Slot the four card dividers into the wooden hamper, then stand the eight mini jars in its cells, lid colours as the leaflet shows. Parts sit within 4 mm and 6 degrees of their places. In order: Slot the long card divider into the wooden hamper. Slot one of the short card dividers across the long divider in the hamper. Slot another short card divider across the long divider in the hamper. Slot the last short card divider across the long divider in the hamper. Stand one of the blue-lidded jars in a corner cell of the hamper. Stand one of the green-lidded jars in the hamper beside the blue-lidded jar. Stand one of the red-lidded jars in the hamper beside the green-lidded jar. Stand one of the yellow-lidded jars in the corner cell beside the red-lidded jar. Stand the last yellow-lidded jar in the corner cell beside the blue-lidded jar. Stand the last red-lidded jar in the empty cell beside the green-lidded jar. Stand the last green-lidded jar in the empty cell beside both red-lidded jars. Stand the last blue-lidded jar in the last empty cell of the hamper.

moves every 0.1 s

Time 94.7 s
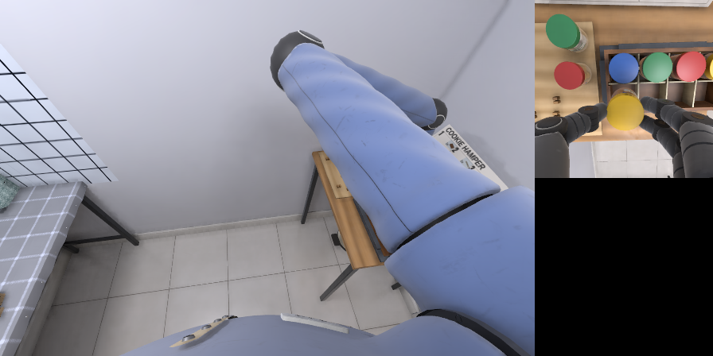C551 R615687384500600499505498400044t500466676i515533678m485533678e516555374

hold
hold
hold
hold
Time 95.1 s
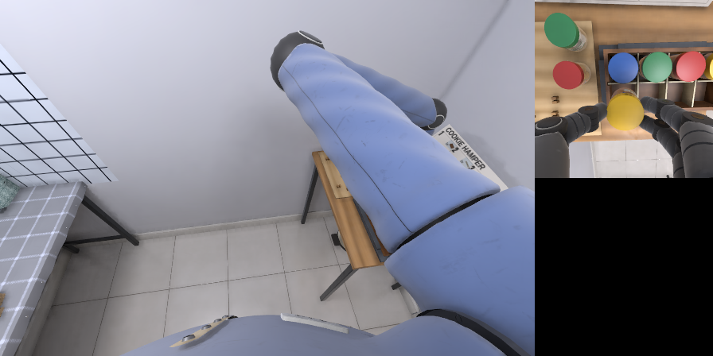C551 R615687384500600498505498400044t500466676i515533678m485533678e516555374

R498502499501500498500
R498507499
R498509499500500498500
R499509499
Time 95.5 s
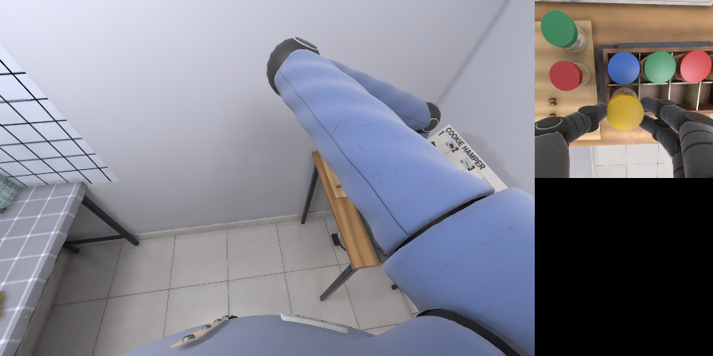C551 R615691384503600498505498400044t500466676i515533678m485533678e514557373

R499513498
R500515499
R499515499
R499512499
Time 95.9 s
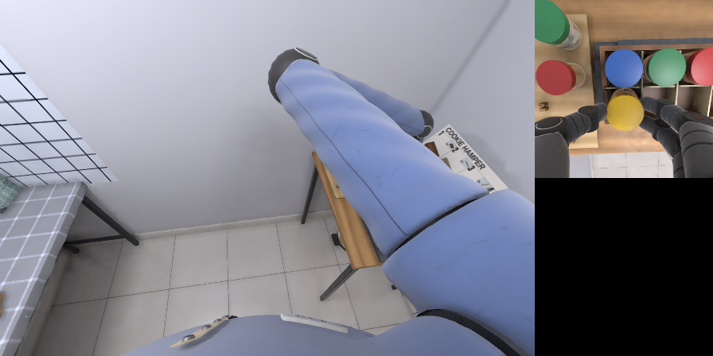C551 R615698384503600498505498400044t500466676i515533678m485533678e514562373

R499508499
R499504499
Re504500501
R499499499
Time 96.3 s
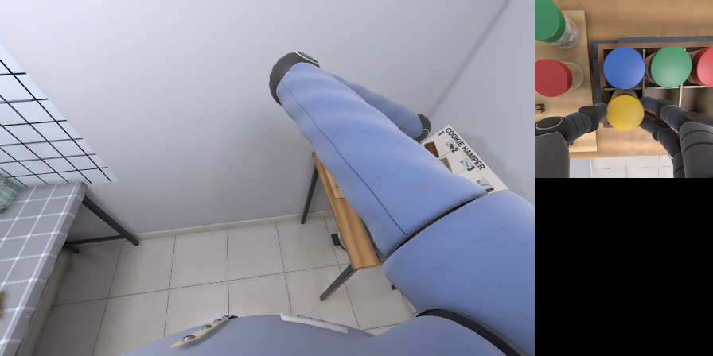C551 R615701384503600498505498400044t500466676i515533678m485533678e515564373

R499499499
hold
Rt500517496i500487497m500486497
Rt500506499i500495499m500495499
Rt500499500i500501500m500501500
Rt500498500i500502500m500502500
Rt500497500i500503500m500503500
Rt500496500i500504500m500504500
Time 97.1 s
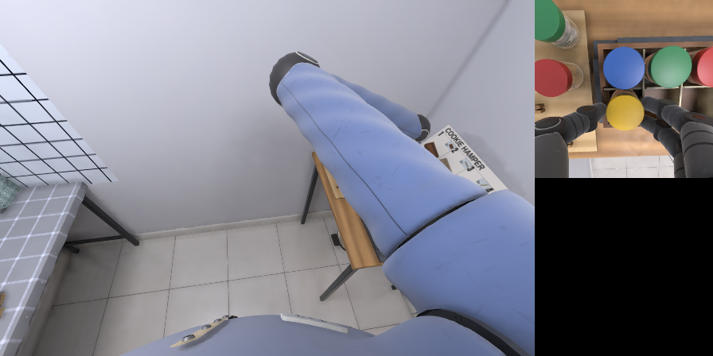C551 R615701384503600499505498400049t500464676i515535678m485535678e515564373

hold
hold
R499496499
R499487499t500499500i500501500m500501500
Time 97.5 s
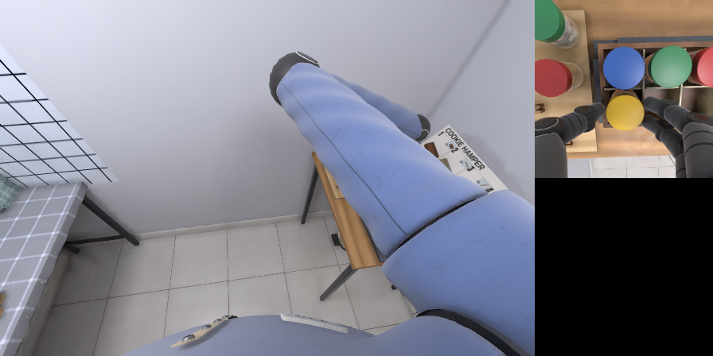C551 R615700384503600498505498400055t500461676i515538678m485538678e515564373

R500477501
R502470508501504500500
R505471516501508501500
R509484527500512501500
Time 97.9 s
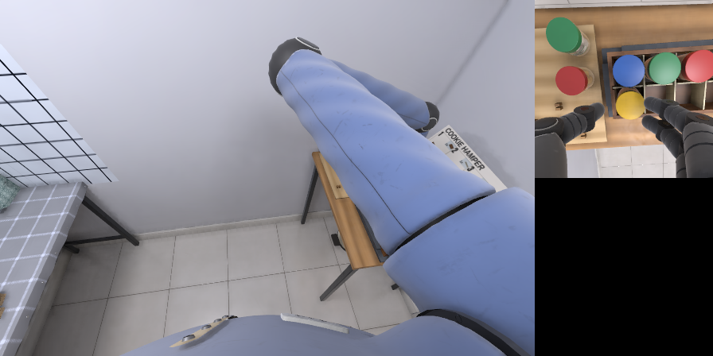C551 R616689388503600500499500400056t500460676i515539678m485539678e516556374

R512499536500514501500
R513509539501514501500e531500508
R512512537501513501500e531502507
R509512530501510500500e527506506
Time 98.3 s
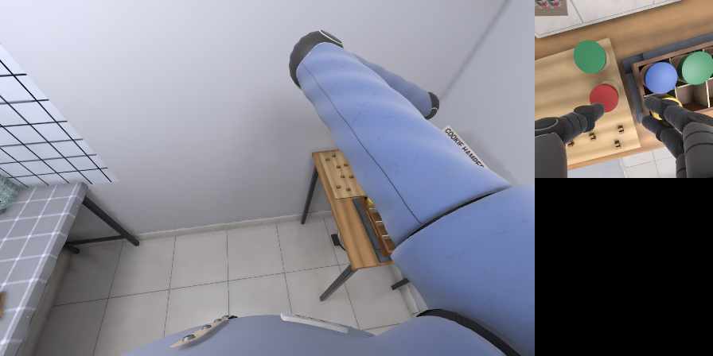C551 R621692403501600499480499402057t500460676i515539678m485539678e527556377

R507509523501507500500
R503503513502504500500
hold
hold
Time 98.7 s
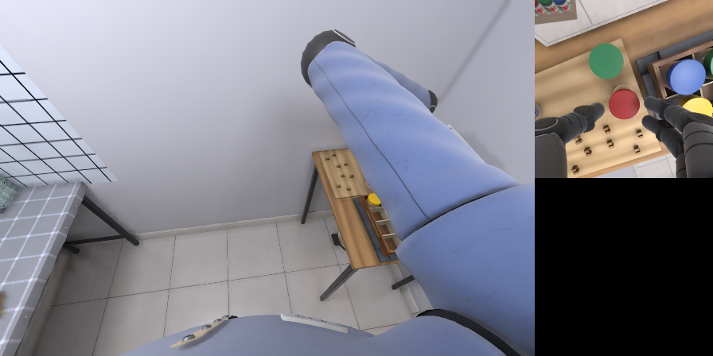C551 R624695412501600500471500404057t500460676i515539678m485539678e532556378

hold
R499507500t500497500i500503500m500503500
R500516500
R500517499
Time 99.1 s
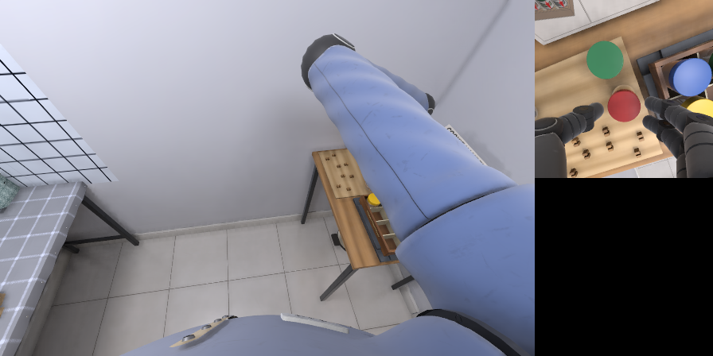C551 R624699412501600500471500404060t500458676i515541678m485540678e533558378

R500513499
R499506500
hold
hold
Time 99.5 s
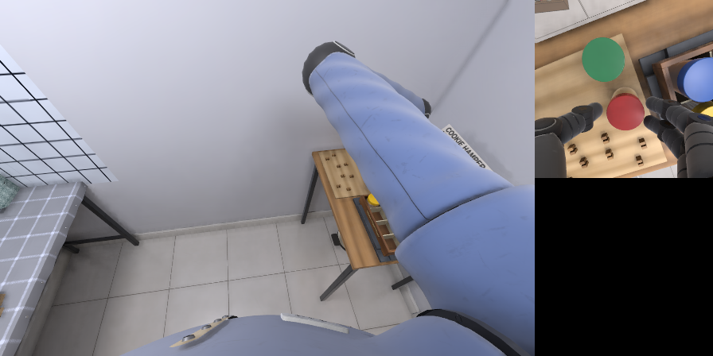C551 R624703412501600500471500404062t500457676i515541678m485541678e533561378

hold
Rt500504500i500496500m500496500
Ri500495500m500495500
Rt500504500m500495500
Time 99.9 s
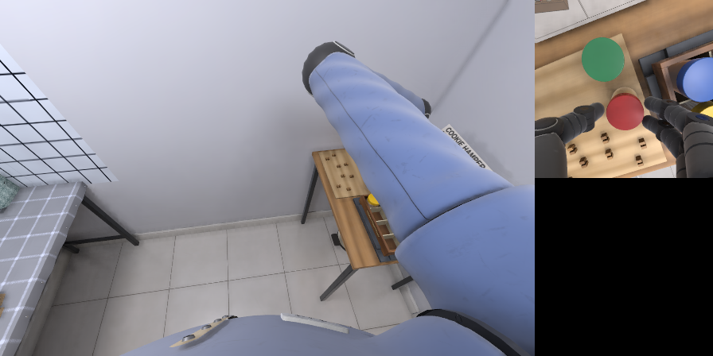C551 R624703412501600500471500404056t500460676i515538678m485538678e534561378

Rt500504500i500495500m500495500
Rt500504500i500495500m500495500
Rt500504500i500495500m500495500
Rt500504500i500495500m500495500
Ri500498499m500497499
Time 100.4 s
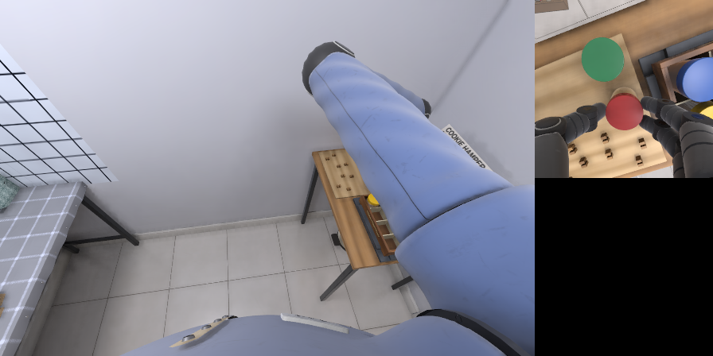C551 R624703412501600500471500404047t500464677i515533678m485533678e534561378

Rt500512497i500492498m500491498
Rt500520494i500485496m500485496
R499496498t500523492i500483495m500483495
R499485498500501500500i500482495m500482495
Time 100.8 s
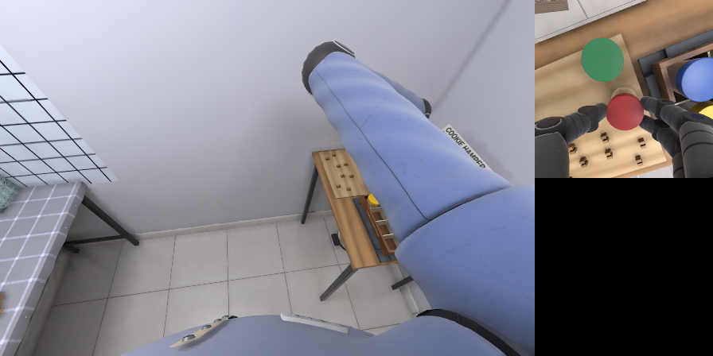C551 R624702412501600500471500404044t500466676i515533678m485533678e533561378

R499473499t500522493
R499461499500503500500
R498456495500505500500
R495464480499507500500e493476500
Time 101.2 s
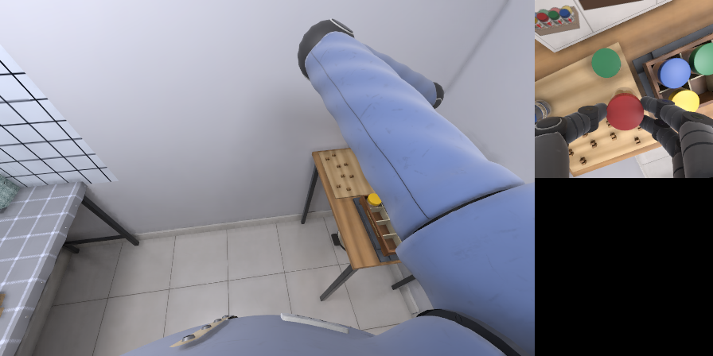C551 R623688411501600501466501406044t500466676i515533678m485533678e530551378

R494476462499509500500e490482498
R493486453500509501500e490491498
R491492449499509501500
R491493449499509500500
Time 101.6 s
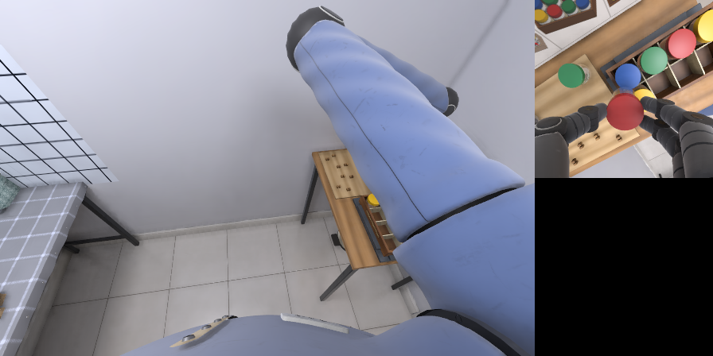C551 R620681389500600500452501412044t500466676i515533678m485533678e523545376

R491495450499509500500e494498498
R492499452499509501500e499497500
R493504457499508501500
R495514473499506500500
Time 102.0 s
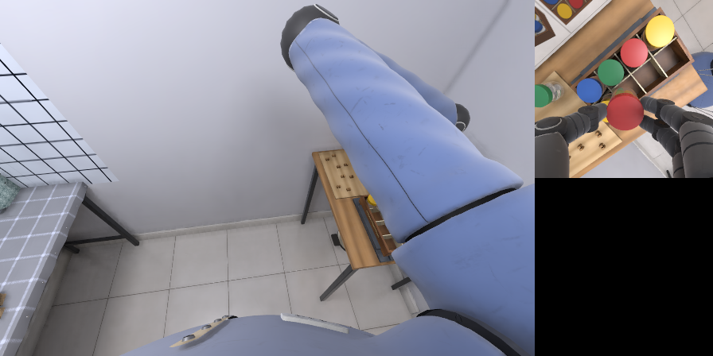C551 R618681372500600501442500418044t500466676i515533678m485533678e521545376

R497521488499504500500
R498515496
hold
hold
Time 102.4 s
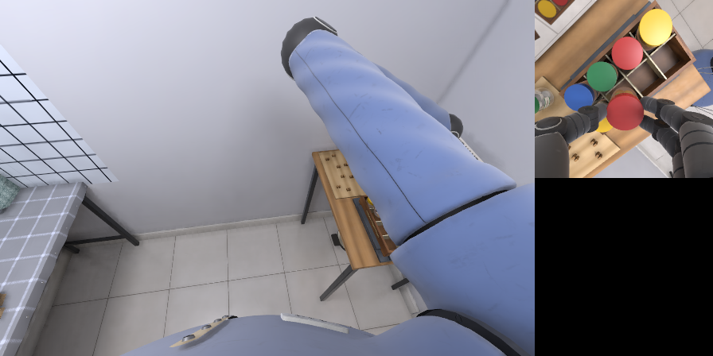C551 R617688368500600500440500420044t500466676i515533678m485533678e521549376

hold
hold
R500502500
R500506500500500501500
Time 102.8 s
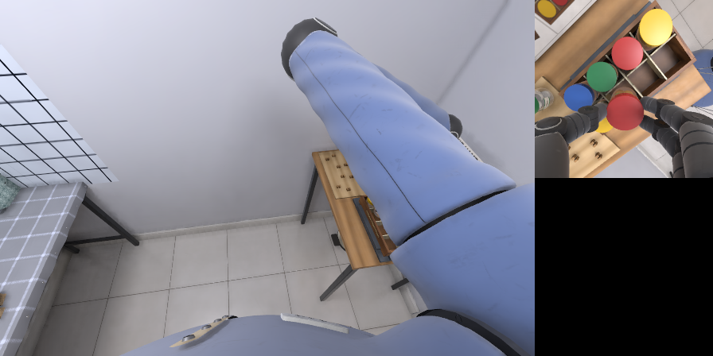C551 R617689369500600500440499420044t500466676i515533678m485533678e521550376

R500508499
R500509499
R499513499
R498515499
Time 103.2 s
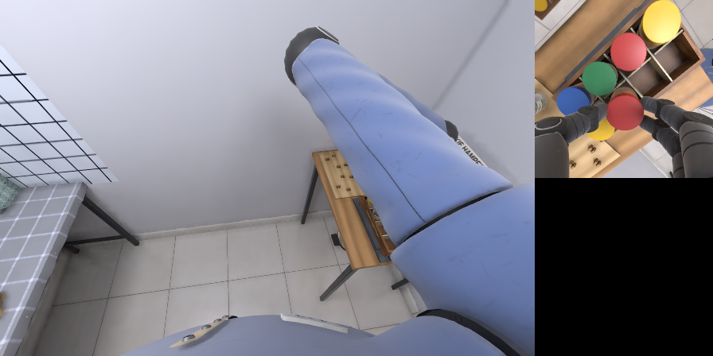C551 R617695369499600499439499420044t500466676i515533678m485533678e523554376

R498515499
R499512499
R499508499
R499505499
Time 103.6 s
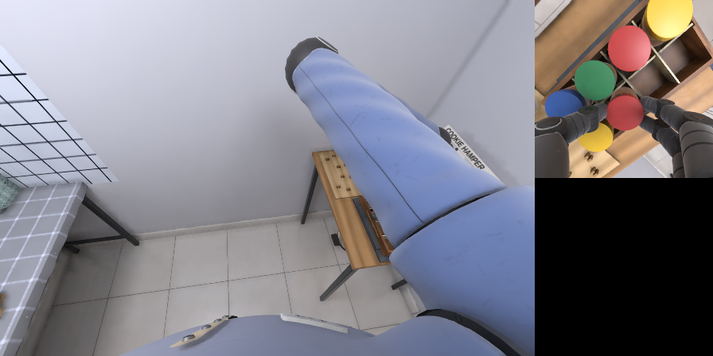C551 R617700369499600499440499420044t500466676i515533678m485533678e524558376

hold
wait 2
Rt500516496i500486497m500486497
Rt500505499i500495499m500495499
Rt500499500i500501500m500501500
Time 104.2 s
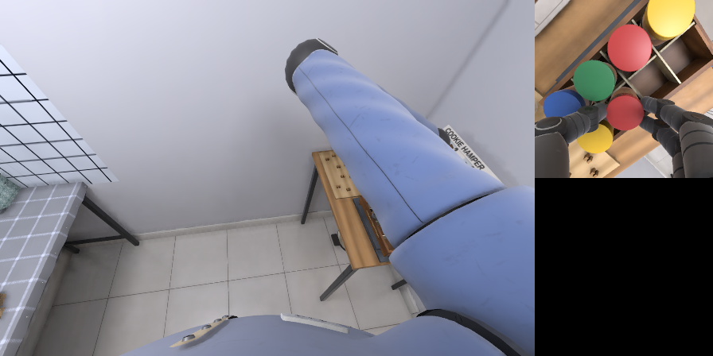C551 R617701369499600500440499420045t500466676i515533678m485533678e524559376

Rt500498500i500502500m500502500
Rt500497500i500503500m500503500
Rt500497500i500504500m500504500
hold
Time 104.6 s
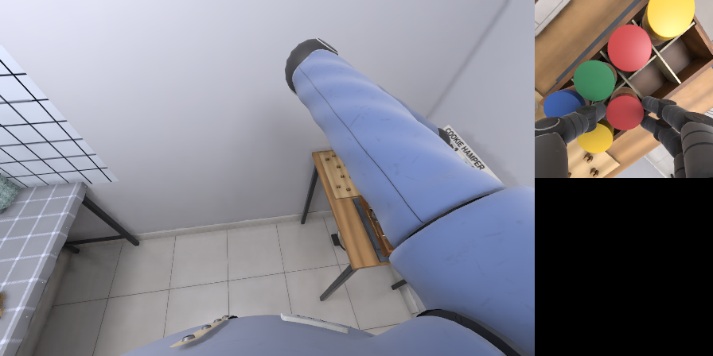C551 R617701369499600500440499420052t500462676i515537678m485537678e524559376

Ri500503500m500503500
R499496499t500499500
R500485501
R502474505t500499500e502481502
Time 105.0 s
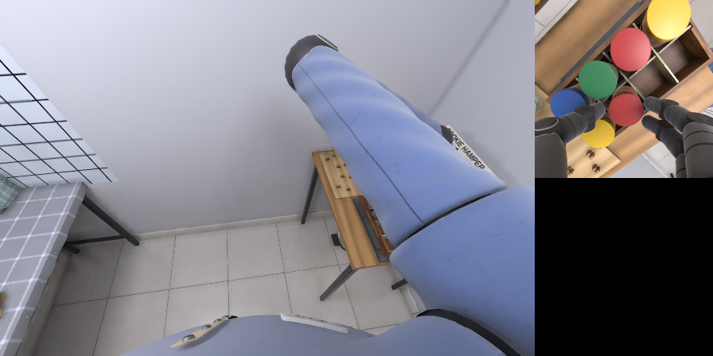C551 R618696370499600500440499420055t500461676i515539678m485539678e523557376

R508470516
R516473528
R523484538500500499500t500499501
R525497543
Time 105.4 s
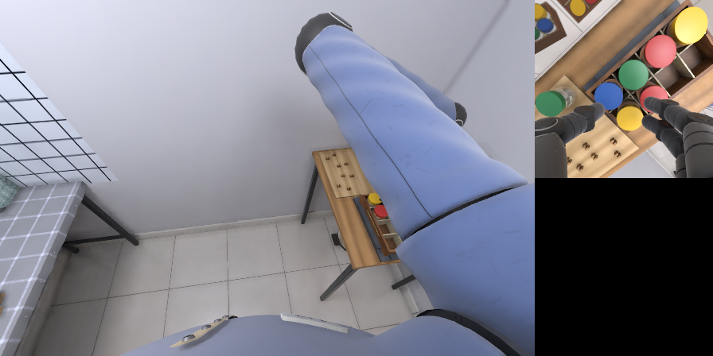C551 R626687384500600500440499420057t500460676i515539678m485539678e528548378

R525504546
R526507545500500499500e535508506
R525509544e535510504
R523509543e535513503
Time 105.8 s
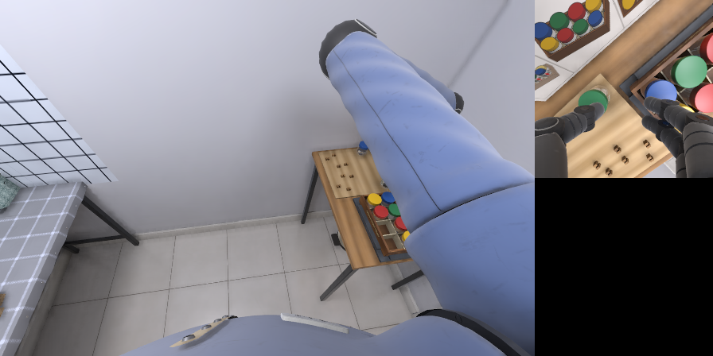C551 R637692404500600498440499420057t500459677i515539678m485539678e542552379

R520509537e534513502
R516509528e530511501
R509504516
hold
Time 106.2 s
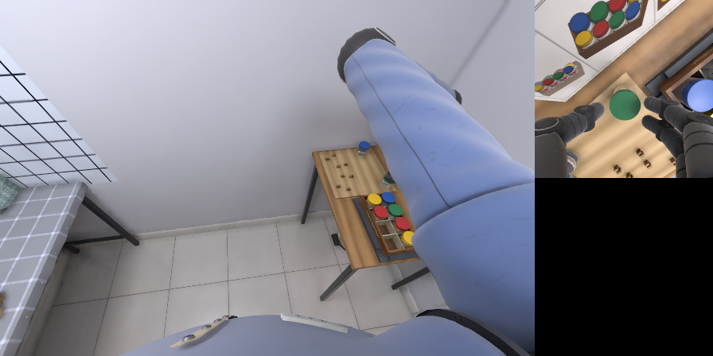C551 R643696415500600499440499420057t500459677i515539678m485539678e552555380

hold
R498498498501500499500
hold
R499501499t500498500i500503500m500503500
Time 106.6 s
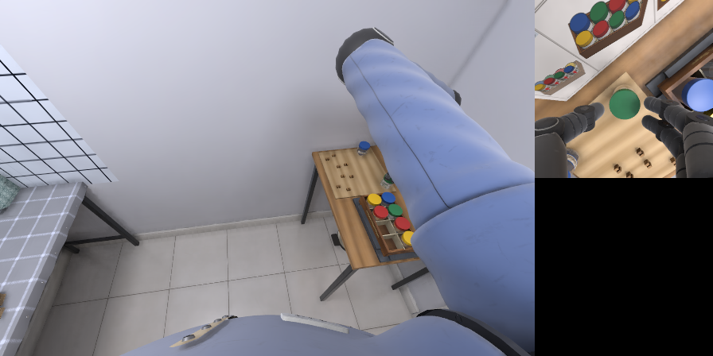C551 R643696415501600499440500420057t500459677i515539678m485539678e552555380

R499508499
R499514499t500498500
R499516498
R499514498
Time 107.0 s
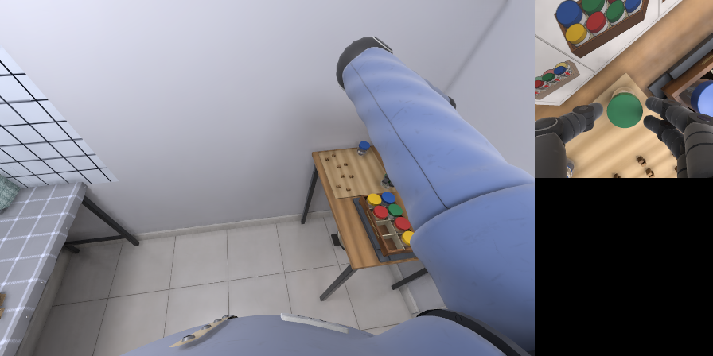C551 R643703414501600499439500420061t500458677i515541678m485541678e553559380

R498506499
hold
R499498499
hold
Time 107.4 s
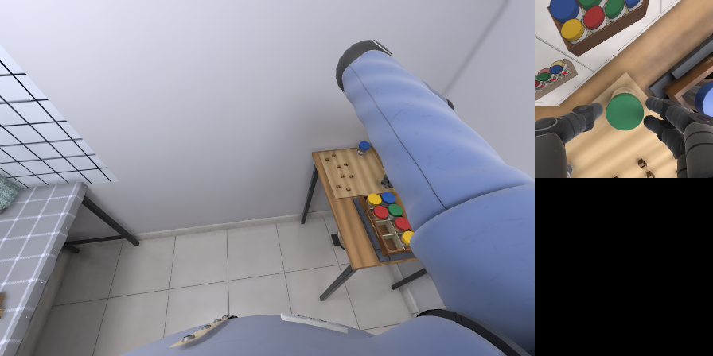C551 R643704415501600499439500420061t500458677i515541678m485541678e553561380

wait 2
Rt500505500i500495500m500495500
hold
Rt500506500m500495500
Rt500506500i500495500m500495500
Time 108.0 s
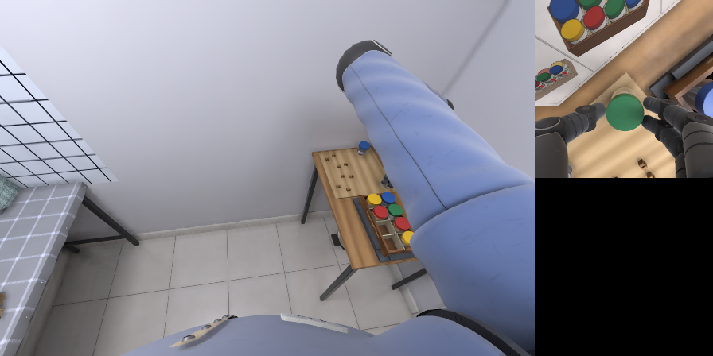C551 R643704415501600499439500420053t500462677i515537678m485537678e553561380

Rt500506500i500495500m500495500
Rt500502500i500495500m500495500
R499491499t500505498i500498499m500497499
R499479499t500514496i500491498m500490498
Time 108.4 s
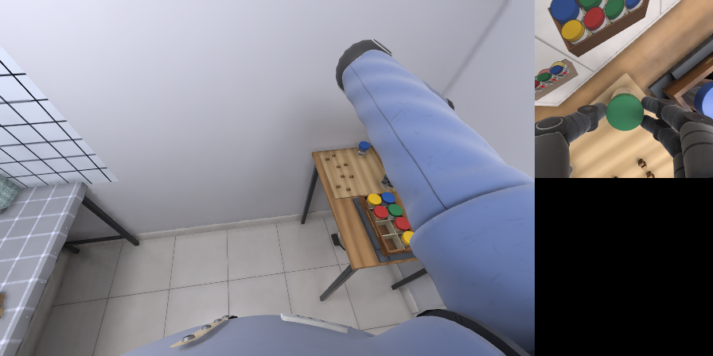C551 R643703414501600499439500420048t500464677i515534678m485535679e553560380

R499467499t500523493i500486496m500485496
R498458498t500524492i500483496m500482495
R495460488i500482496m500481495
R489470472
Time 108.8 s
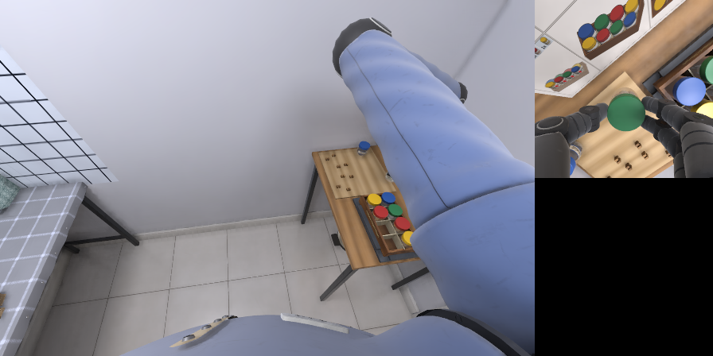C551 R642687413501600500440501420045t500467676i515534678m485535678e548550380

R483483460t500522493
R481491454i500482495
R481495452499500501500
R481496452e486496498
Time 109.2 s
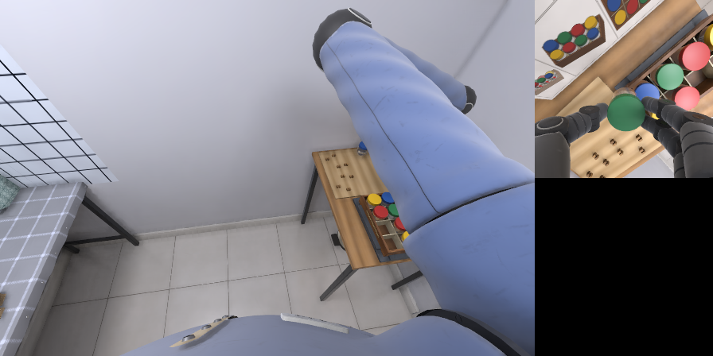C551 R636682396501600500440501420045t500467676i515534678m485535678e536547379

R481496452
R480496452
R480496451
R480496452499500501500
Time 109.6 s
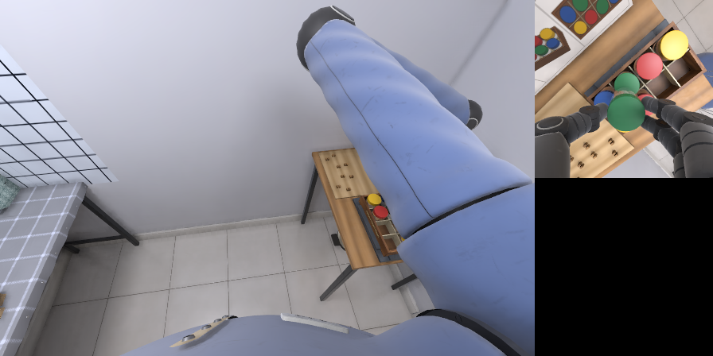C551 R627681373501600500440501420045t500467676i515534678m485535678e528546377

R482498455
R483502458
R487510467e499509500
R492520482
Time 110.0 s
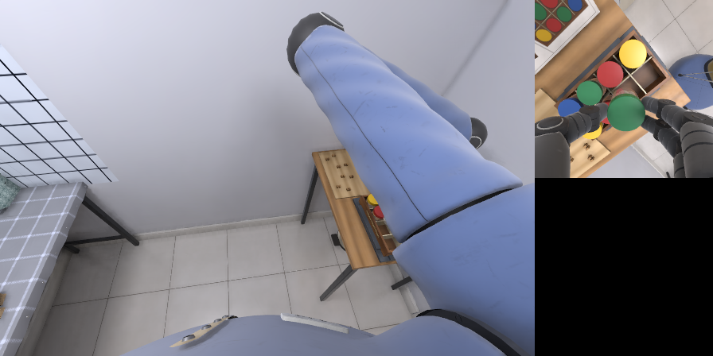C551 R620683355500600500440500420045t500467676i515534678m485535678e524548377

R497519493
R499509498
R499500499
hold
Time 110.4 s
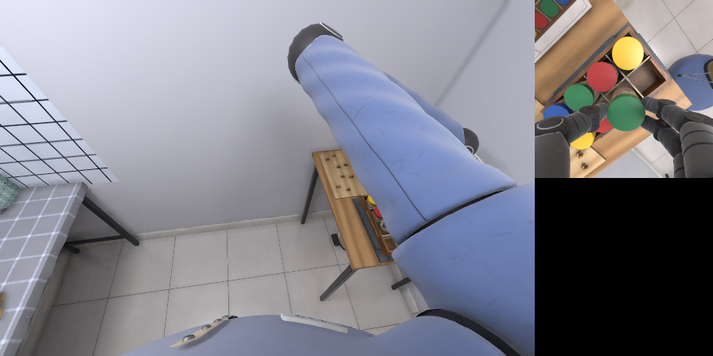C551 R619688353500600499440499420045t500467676i515534678m485535678e524552377

hold
R501501500499501501500
R502505501
R501508500
